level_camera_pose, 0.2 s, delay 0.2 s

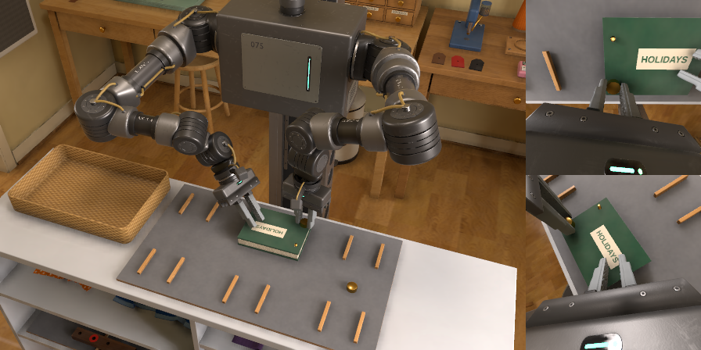R -26 1002 967, 49 76 -43, -66 0 -76, 20. L 99 998 959, 0 100 0, -83 0 55, 24. Base. Camera 1053, 0 66 75, 100 1 0
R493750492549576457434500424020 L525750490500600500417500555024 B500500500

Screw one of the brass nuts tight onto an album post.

R493751492548577458435499424020 L525750490500600500501500600014
